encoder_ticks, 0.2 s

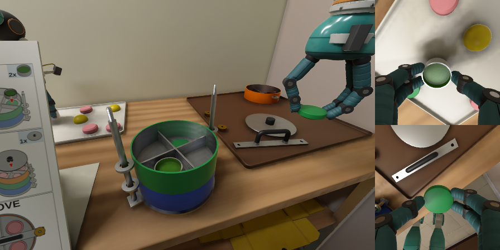R joints 102 29 -88 65 102 -80 136, 545 -30 143, 0 -1 -100, 16 -99 1, 38, tips 0 -28 145, 12 27 146, -12 27 146. L joints 81 95 -116 68 -55 54 -116, 353 671 49, 1 1 -100, -3 -100 -1, 37, tips 0 27 145, 12 -27 147, -12 -26 147. Torso joints 481. Base. Head 30 30. Camera 187 45 261, 75 43 -50, 50 -87 0
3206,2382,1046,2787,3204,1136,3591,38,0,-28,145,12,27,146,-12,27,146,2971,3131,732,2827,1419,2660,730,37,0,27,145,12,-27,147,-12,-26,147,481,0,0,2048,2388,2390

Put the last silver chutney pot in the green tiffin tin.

3205,2381,1046,2786,3204,1136,3590,23,0,-20,143,12,21,145,-12,22,145,3041,3174,727,2968,1303,2663,906,22,0,18,143,12,-19,145,-12,-19,145,481,0,0,2048,2388,2390
